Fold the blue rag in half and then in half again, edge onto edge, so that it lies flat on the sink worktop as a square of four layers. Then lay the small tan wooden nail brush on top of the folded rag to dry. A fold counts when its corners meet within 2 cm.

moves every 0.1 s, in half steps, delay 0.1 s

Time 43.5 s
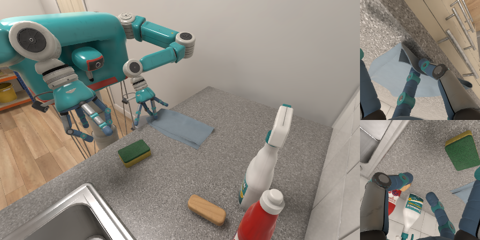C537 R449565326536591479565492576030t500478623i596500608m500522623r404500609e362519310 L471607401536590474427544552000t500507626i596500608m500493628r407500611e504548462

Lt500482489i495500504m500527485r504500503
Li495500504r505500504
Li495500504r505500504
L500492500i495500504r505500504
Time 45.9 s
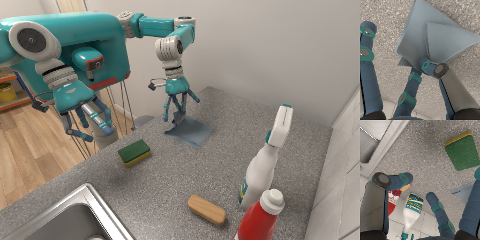C537 R449565326536591479565492576030t500478623i596500608m500522623r404500609e362519310 L503585378519597486435523573000t500508626i576500621m500495627r415500617e504531457

L498498501
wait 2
L500498500
L510502493501498502500
L519508485502496504500
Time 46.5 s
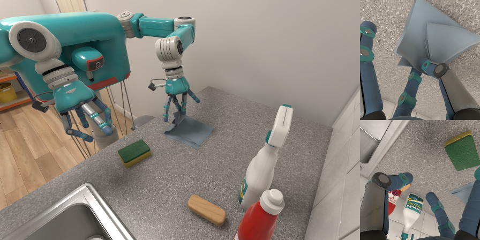C537 R449565326536591479565492576030t500478623i596500608m500522623r404500609e362519310 L503585378519597486435523573000t500508626i576500621m500495627r415500617e504531457

L529516478502496504500
L535522473503496505500
L535526473503496505500
L534530474502496504500
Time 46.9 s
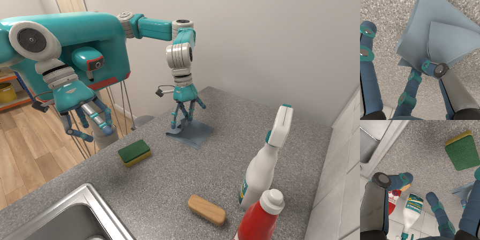C537 R449565326536591479565492576030t500478623i596500608m500522623r404500609e362519310 L510589373515598488432519571000t500508626i576500621m500495627r415500617e502533452

L532536475502494504500
L529538478502494504500
L523536484502496504500
L516530487
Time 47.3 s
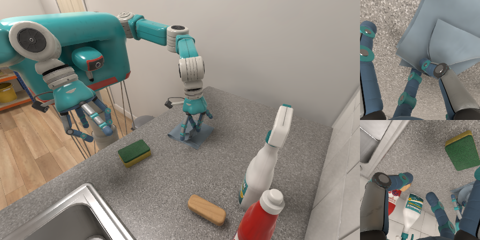C537 R449565326536591479565492576030t500478623i596500608m500522623r404500609e362519310 L517598367512599491429515568000t500508626i576500621m500495627r415500617e496538444

L512522492501500502500
L507514496
L504506498
hold
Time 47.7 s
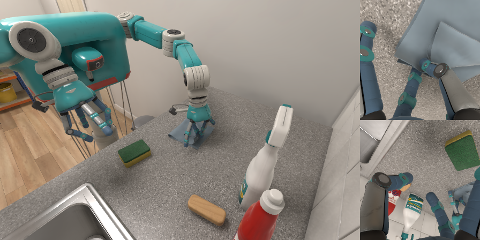C537 R449565326536591479565492576030t500478623i596500608m500522623r404500609e362519310 L520603366511599491428514568000t500508626i576500621m500495627r415500617e492541438

L498496501
hold
hold
L500502500499498498500
L499508498499496498500
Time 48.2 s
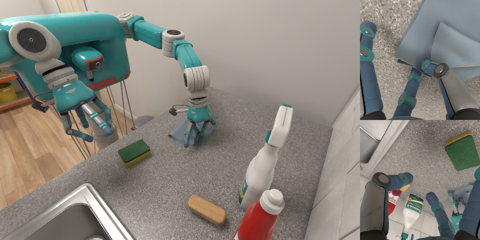C537 R449565326536591479565492576030t500478623i596500608m500522623r404500609e362519310 L520603365511599491428514568000t500508626i576500621m500495627r415500617e492541438

L499512498498496496500
L500512500498496496500
L500510500499496498500
L497506499499498498500
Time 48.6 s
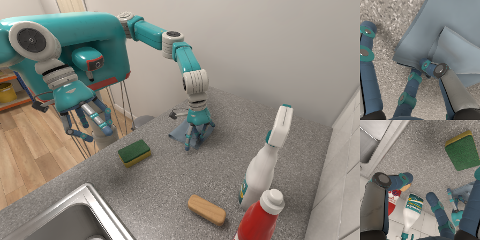C537 R449565326536591479565492576030t500478623i596500608m500522623r404500609e362519310 L520606365514599491426516566000t500508626i576500621m500495627r415500617e491542438

hold
L499500503
hold
hold
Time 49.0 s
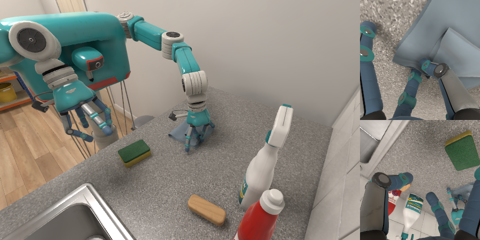C537 R449565326536591479565492576030t500478623i596500608m500522623r404500609e362519310 L520606365515598490426517565000t500508626i576500621m500495627r415500617e491543438

L498500501498500501500
L498502501t500490493i505500498m500516492r498500498
L502502499497500499500t500505497i514500492m500496497r495500496
L505500497496500497500t500517499i516500491m500482497r489500492
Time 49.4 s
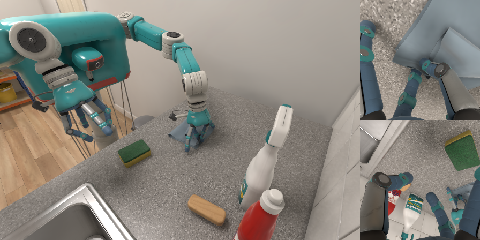C537 R449565326536591479565492576030t500478623i596500608m500522623r404500609e362519310 L520606365514598489426518565000t500509625i578500621m500495627r415500617e491543438

L509498495497500495500t500517498i515500490m500477496r491500493
L511496494497500495500t500516498i509500493m500480496r493500494
L510496493495500496500t500511498i505500496m500490498
L510496493495500496500m500497500
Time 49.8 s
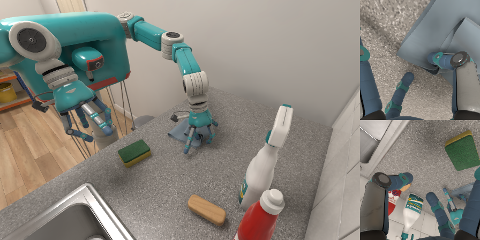C537 R449565326536591479565492576030t500478623i596500608m500522623r404500609e362519310 L523607363518597487427522564038t500527622i594500610m500476622r405500609e491543438

L510496493497500495500t500504501i502500498
L508494494497500495500
L507486496t500500501
L504480498t500498501i502500498
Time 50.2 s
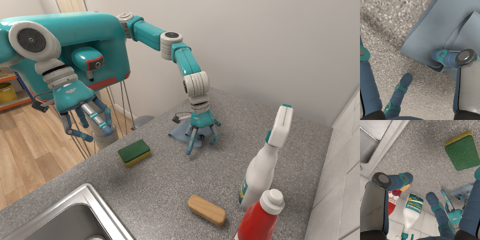C537 R449565326536591479565492576030t500478623i596500608m500522623r404500609e362519310 L525605361521597485428525564042t500530622i595500610m500475623r404500608e490543437

L496472505499496498500t500496501
L487466509496492497500t500496501
L477464516495486496500t500497500
L467470524495480496500t500498500
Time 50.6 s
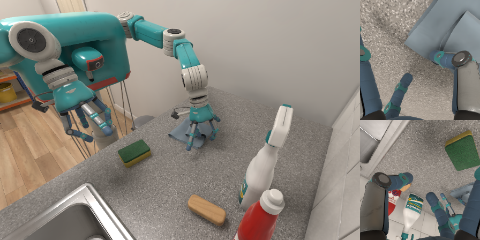C537 R449565326536591479565492576030t500478623i596500608m500522623r404500609e362519310 L523600362523596484425528561038t500526623i595500610m500475623r404500608e492540439

L460476527495474496500
L458480528495472496500e520496530
L462486526496476497500
L467490524496478497500
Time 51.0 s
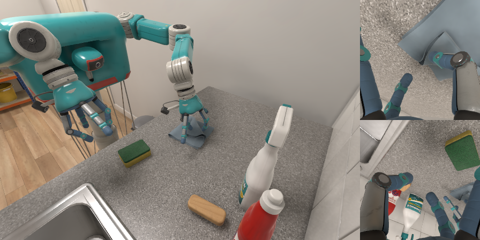C537 R449565326536591479565492576030t500478623i596500608m500522623r404500609e362519310 L515596368529595486417532545037t500525623i595500610m500475623r404500608e498537446

L473494518496482497500
L480494513497488499500
L488496508
L495496503500498500500
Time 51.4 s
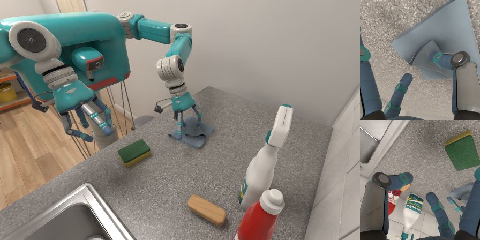C537 R449565326536591479565492576030t500478623i596500608m500522623r404500609e362519310 L510595371532594487413534534037t500525623i595500610m500475623r404500608e500537449

hold
hold
hold
L497502504498508496500
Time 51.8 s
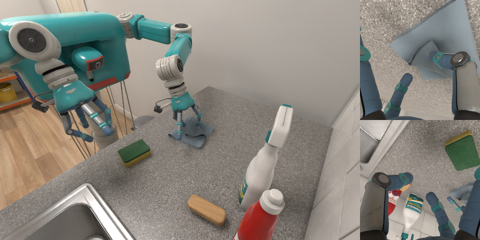C537 R449565326536591479565492576030t500478623i596500608m500522623r404500609e362519310 L510595371532594487412534534037t500525623i595500610m500475623r404500608e500537449

L494510505496516493500
L492518506494522492500
L490522507494524492500
L492526506495520491500
